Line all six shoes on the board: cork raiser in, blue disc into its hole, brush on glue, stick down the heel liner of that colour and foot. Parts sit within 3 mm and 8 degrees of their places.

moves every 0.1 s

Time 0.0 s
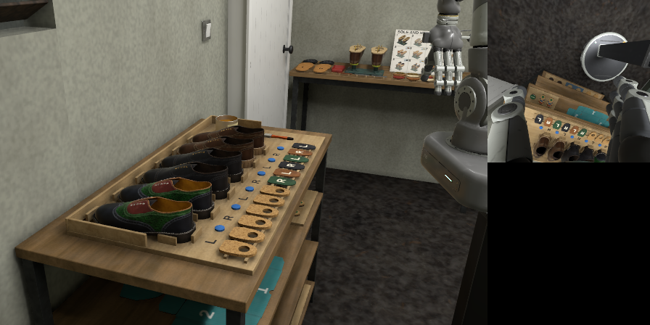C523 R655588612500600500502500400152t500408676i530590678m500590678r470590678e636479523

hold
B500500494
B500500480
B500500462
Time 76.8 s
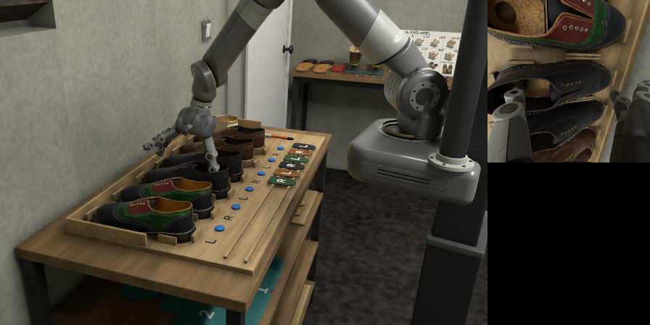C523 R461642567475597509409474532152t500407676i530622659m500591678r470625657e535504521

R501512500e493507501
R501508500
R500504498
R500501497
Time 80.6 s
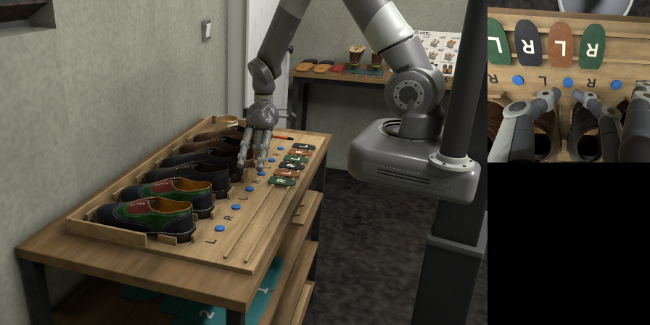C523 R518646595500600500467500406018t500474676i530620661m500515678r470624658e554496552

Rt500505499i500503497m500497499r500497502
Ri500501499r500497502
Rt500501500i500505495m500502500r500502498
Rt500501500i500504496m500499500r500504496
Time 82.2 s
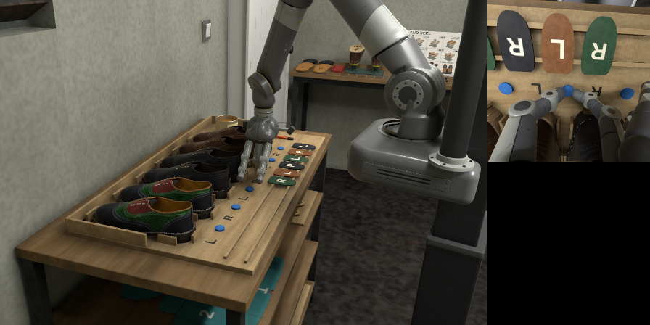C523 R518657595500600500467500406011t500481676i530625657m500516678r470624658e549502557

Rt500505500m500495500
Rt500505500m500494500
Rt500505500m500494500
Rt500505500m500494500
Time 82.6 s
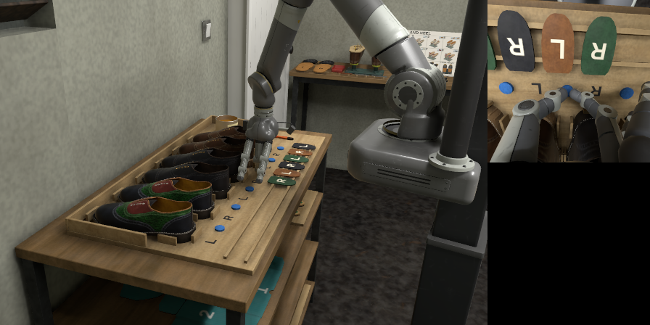C523 R518656595500600500467500406002t500486676i530625657m500512679r470624658e549501557

Rt500502499i500499501m500496498
Rt500503498i500495505m500495497r500498502
Ri500493506r500496504
Ri500493506r500495504
R500500500i500495504r500496504
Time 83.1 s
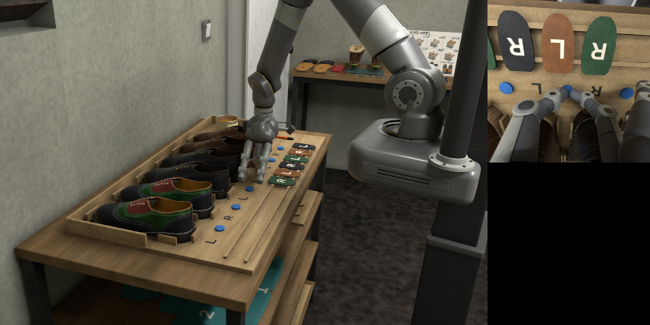C523 R518656595500600500467500406003t500486676i530619662m500512678r470620661e549502557

Ri500495503r500496503
hold
Ri500496503r500498501
Ri500496503
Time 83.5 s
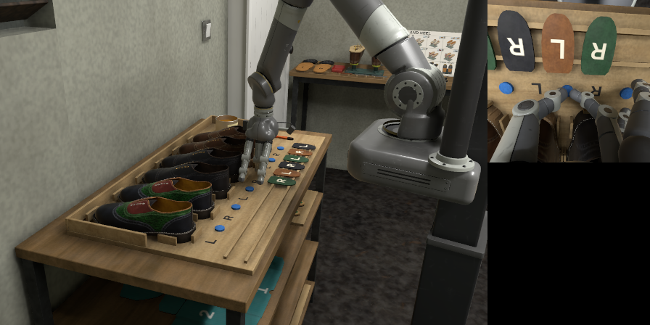C523 R518656595500600500467500406003t500486676i530614665m500512678r470613667e549502557

R500498500
R500489500
R500478500
R500467500500501500500
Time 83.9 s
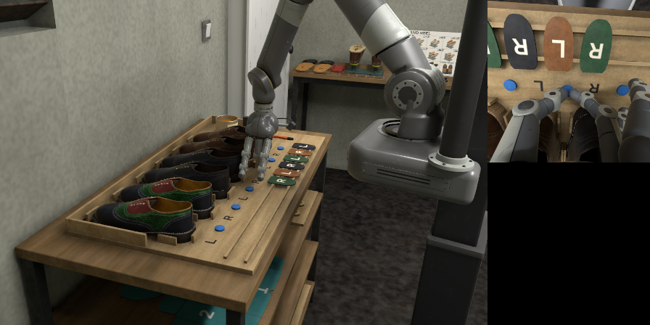C523 R518651594500600500467500406003t500486676i530611668m500512678r470611668e552499554

R499460502500503500500
R496453505500509500500e517480477
R493452509500517500500
R489466514500527499500
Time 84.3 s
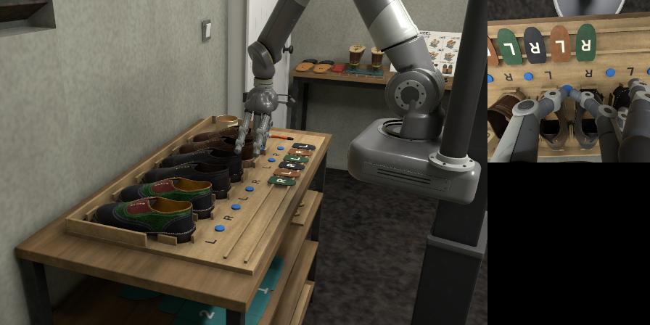C523 R516632596499600500454500411003t500486676i530611668m500512678r470611668e560490545

R486484519500535499500
R483496522499539499500
R483499522500540500500
R484500521500540500500
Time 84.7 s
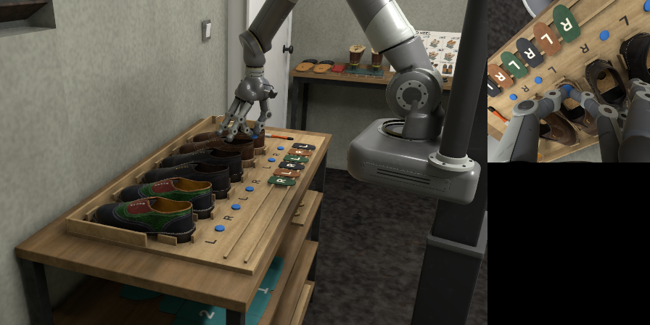C523 R510628605500600500413500450003t500486676i530611668m500512678r470611668e553493545

R485500521500539500500e477516500
R484501521500539500500e476517499
R485502520501538500500
R488506517501532500500
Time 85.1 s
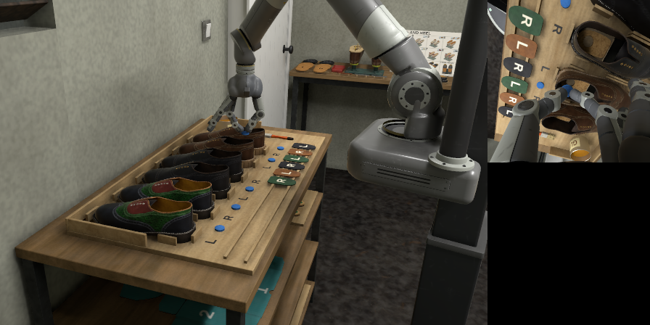C523 R503628615500600500400500508003t500486676i530611668m500512678r470611668e543501545

R490510513500525501500
R494513508500515501500
R498514504500506500500
R500509501501502500500
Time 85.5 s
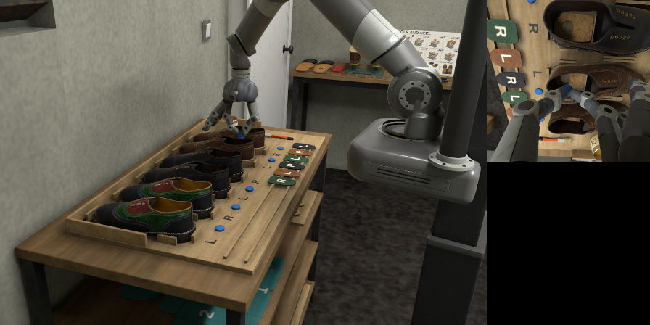C523 R500633618500600499406500533003t500486676i530611668m500512678r470611668e538507547

R500503500
hold
hold
hold
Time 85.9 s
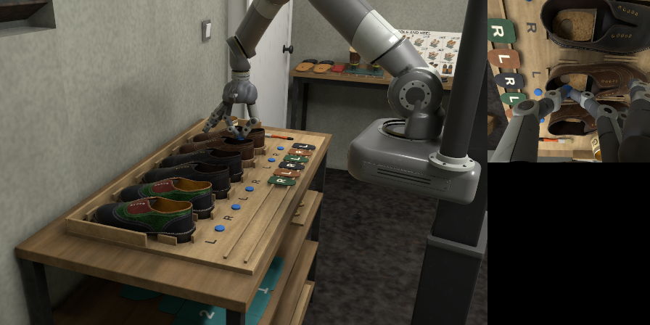C523 R500634618500600500406500533003t500486676i530611668m500512678r470611668e537507547

R499510499
R498520498t500503499i500501500
R498522499i500501499r500507495
R499518500i500501499m500496498
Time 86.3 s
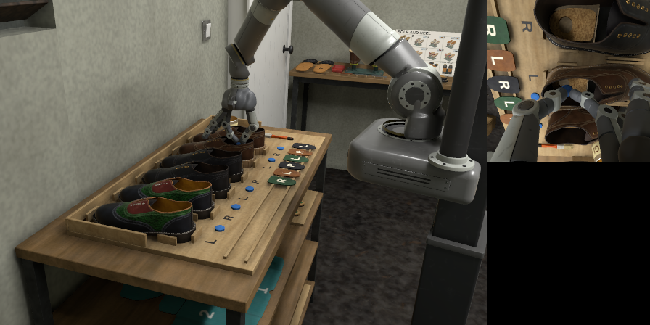C523 R499641618500600500406500533003t500486676i530612668m500512678r470612668e535510549

R500512500t500502499i500502498
R501507499r500504497
R500503500
Ri500502499m500496499
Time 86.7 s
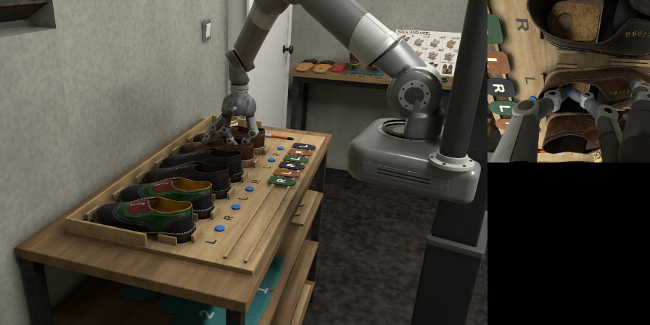C523 R499644618500600500406500533003t500485676i530613666m500511678r470618663e534512550

R500499500t500502499i500504498m500498499r500502498
R501498500t500500499i500508494m500500499r500505496
R501495500t500499500i500509493m500502500
R500492500t500497500i500507494m500504500
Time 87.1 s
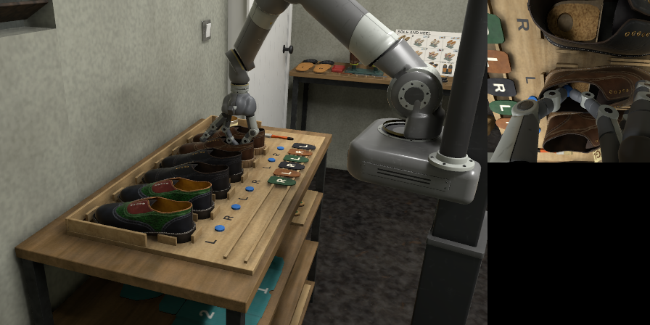C523 R499643618500600500406500533003t500485676i530621661m500512678r470620661e534511550

R500488500i500504496r500505496e502496495
R500484500t500496500m500505500r500504496e503494494
R500479499t500497500i500502498r500503497e506491494
R500478500i500505496e507490495
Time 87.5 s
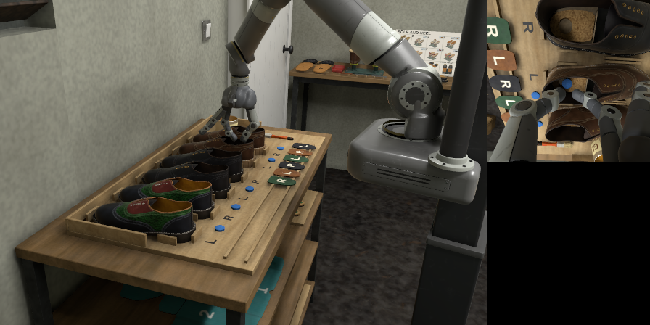C523 R499638618500600500406500533011t500482676i530621660m500516678r470623658e536508547

R501486500e504495497
R500495500499500500500i500502498e501499499
hold
hold
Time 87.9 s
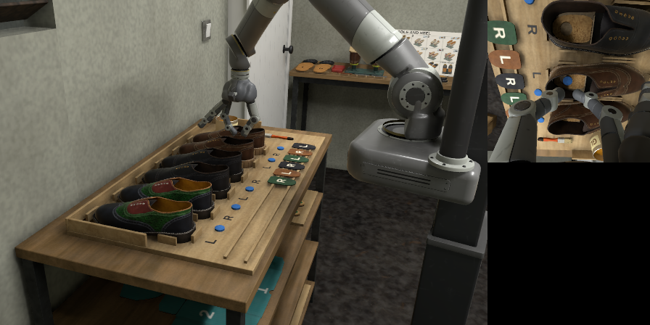C523 R499633618500600500406500533014t500481676i530625657m500518678r470625657e537507546

hold
hold
R506496507500501500500
R514491514500504500500
R525487523500507500500
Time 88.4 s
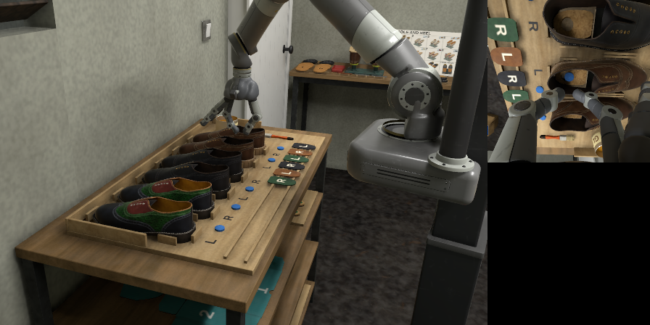C523 R502631621500600500407500536014t500481676i530625657m500518678r470625657e539506548

R532487529500508500500
R533490531500508500500
R529495527500507500500
R522498520500506500500
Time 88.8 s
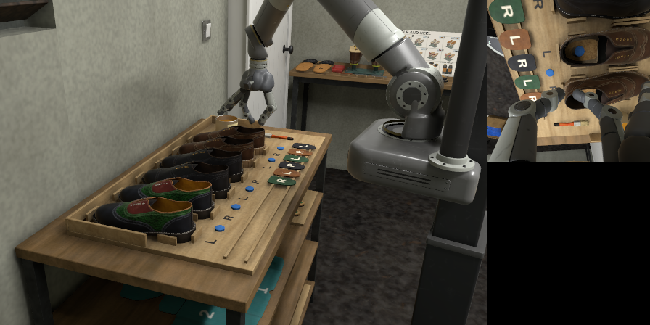C523 R516627633500600500411500546014t500481676i530625657m500518678r470625657e543505554

R516500515500504500500
R517502516500504500500
R522507521500506500500e500508514
R529518527500508500500
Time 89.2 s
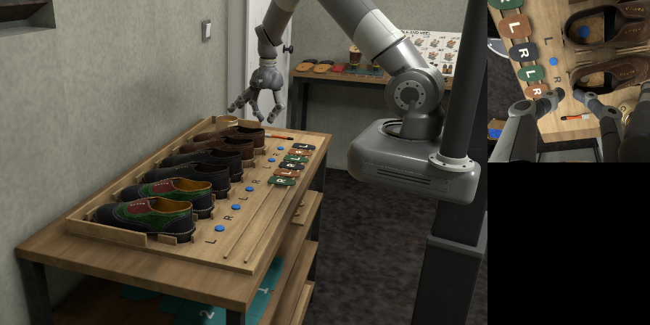C523 R524628641500600500415500553014t500481676i530625657m500518678r470625657e545507560

R532529529500508500500
R528535526500507500500
R520534519501505500500
R513525511501503500500
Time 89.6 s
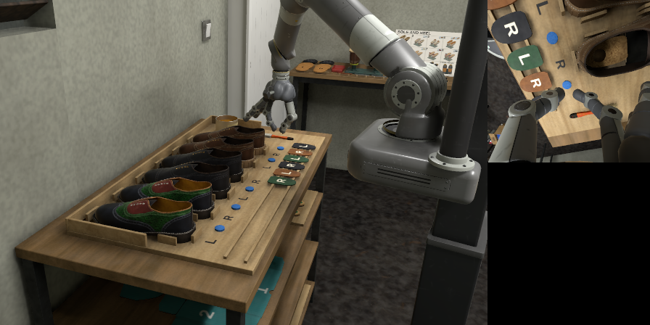C523 R536642652500600499421501562014t500481676i530625657m500518678r470625657e545516572

R507515506501502500500
R503506503
hold
hold
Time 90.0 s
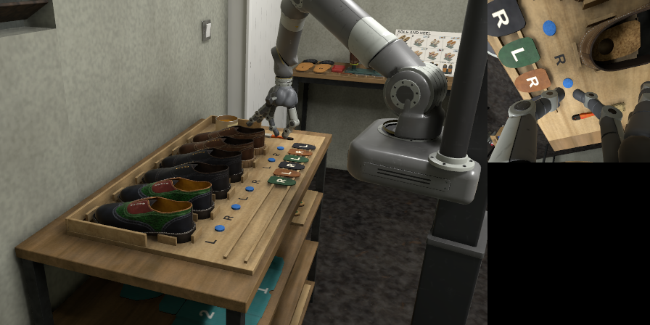C523 R538646654500600500423500563014t500481676i530625657m500518678r470625657e545519574

hold
R500500500
hold
hold
R500511500
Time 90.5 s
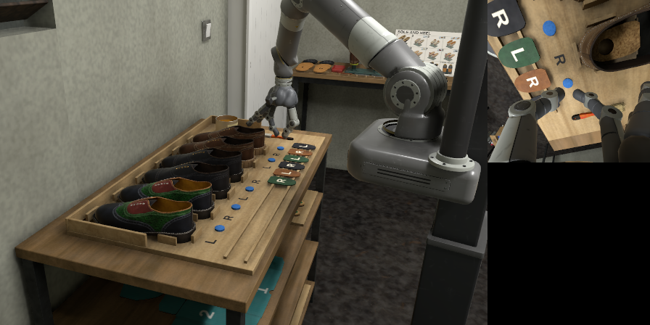C523 R538646654500600500422500563014t500481676i530625657m500518678r470625657e545519574

R500521501
R500522501
R500517501
R501512499
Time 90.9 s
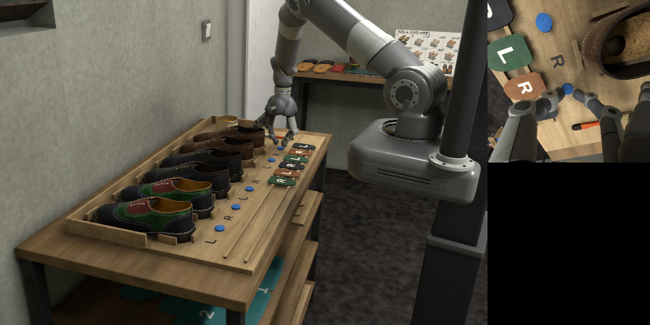C523 R538655654500600500422500563014t500481676i530625657m500518678r470625657e544523577

R501508499
R500504500
hold
hold
R500500500t500504500m500496500
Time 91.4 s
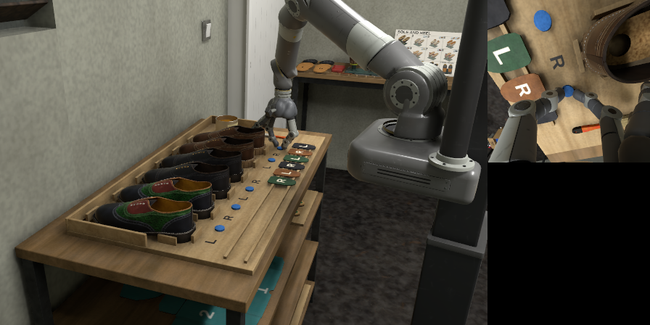C523 R538657654500600500422500563014t500481676i530625657m500518678r470625657e544525578

Rt500505500
Rt500505500m500495500
Rt500505500m500501500
Rt500505500m500501500
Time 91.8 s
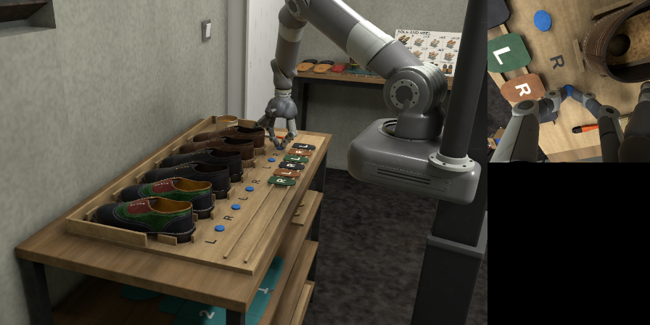C523 R538656654500600500422500563005t500486676i530625657m500515678r470625657e544524578

Rt500505500
Rt500501500m500499500
Rt500502499i500496503m500494499r500496503
Ri500493506r500493506
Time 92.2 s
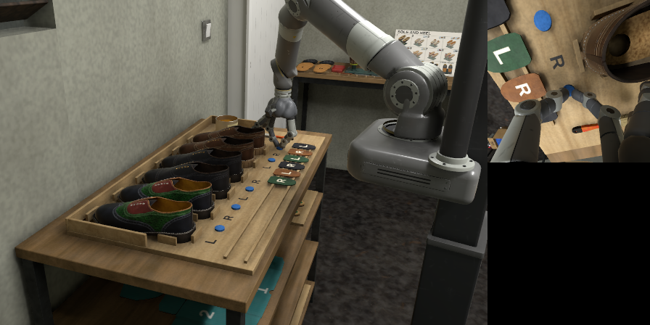C523 R538656654500600500422500563003t500489676i530622659m500515678r470622659e544524578

Ri500493506r500493506
R500500500i500493506m500495498r500493505
Ri500494505r500493505
Ri500496503r500494504
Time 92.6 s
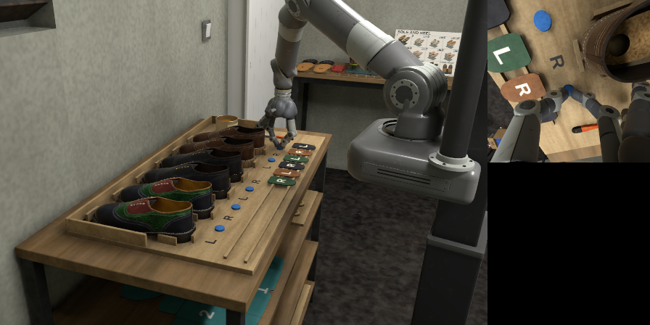C523 R538656654500600500422500563003t500488676i530615665m500514678r470614665e544524578

hold
Ri500500499
R500498500i500499500r500498501
R500489499i500498501e498495494
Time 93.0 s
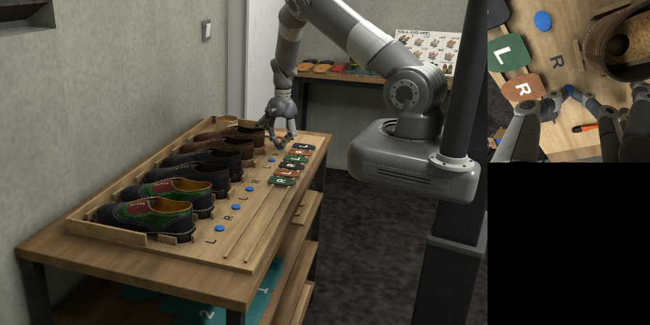C523 R538656654500600500422500563003t500488676i530613666m500514678r470611667e544524578

R500477499
R497465499500499500500
R493457499500498500500
R484452497500494500500
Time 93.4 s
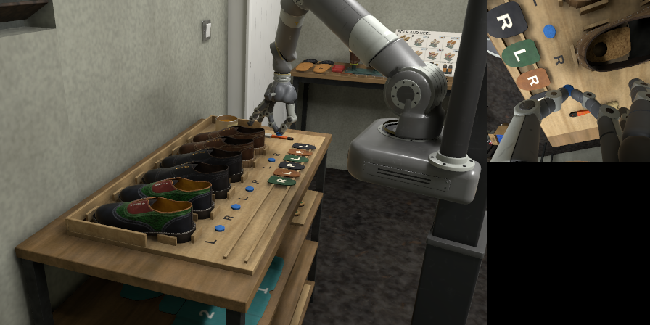C523 R536639653500600500421499561003t500488676i530611667m500514678r470610668e545517572

R476453494500491500500
R473468493499490499500
R473486494499491499500
R475497495500492500500
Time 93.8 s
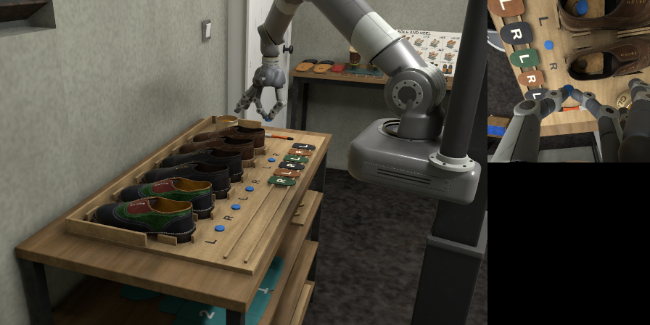C523 R524628651500600500413500549003t500488676i530611667m500514678r470610668e545511567

R476501495500492500500
R473506493500490500500e489510498
R469511493500489500500
R476514495500491500500
